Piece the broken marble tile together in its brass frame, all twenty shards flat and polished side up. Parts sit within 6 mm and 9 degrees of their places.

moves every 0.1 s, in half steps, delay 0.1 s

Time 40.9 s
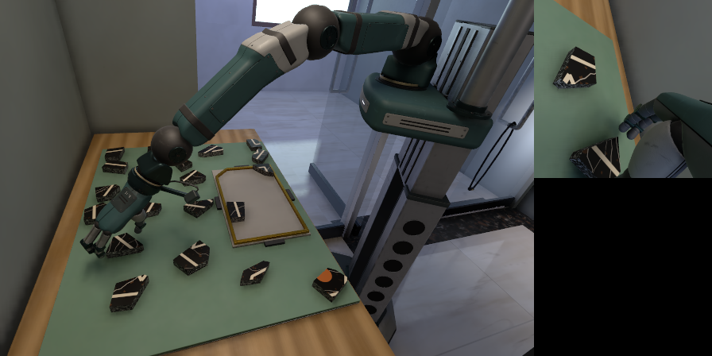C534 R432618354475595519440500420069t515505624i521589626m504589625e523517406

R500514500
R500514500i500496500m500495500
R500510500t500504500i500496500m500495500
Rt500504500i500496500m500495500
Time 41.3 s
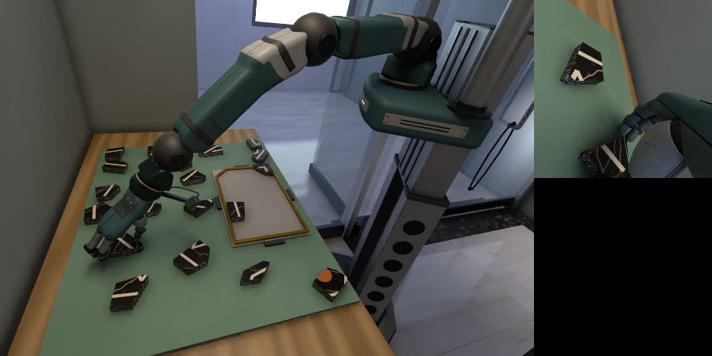C534 R432622354475595519440500420060t515510624i521586626m504584625e523520406

Rt500504500i500496500m500495500
Rt500504500i500495500m500495500
Rt500499500i500495500m499500500
Ri500495500m500501500
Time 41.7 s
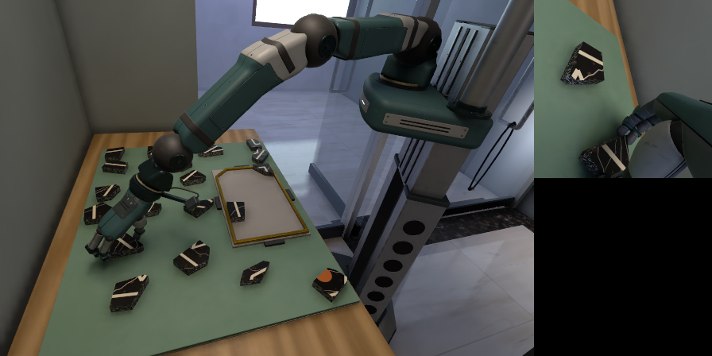C534 R432622354475595519440500420052t515512624i521581626m504579626e523521406

Rt500504500i500499500m500499500
Rt500509499i500498499m500496499
Rt500512499i500496499m500495499
Ri499494499
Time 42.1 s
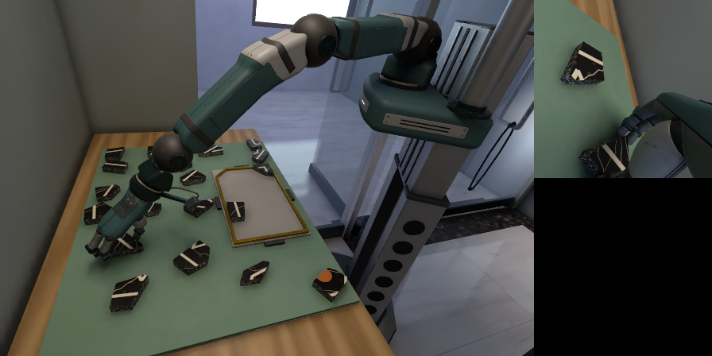C534 R432622354475595519440500420050t515514624i521578625m504579625e523521406

Rt500510499i499493499m501493499
R500500502495508495500t500510499
R498498501490516489500
R497498503487522487500i500495500
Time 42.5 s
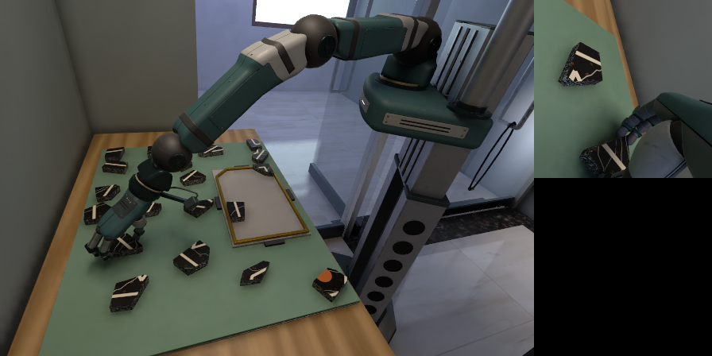C534 R432622354480596517435500424049t515514624i521577625m504579626e523522406

R495498503485526484500
R497500503483530484500
R497500503483530486500
R497500503482528488500
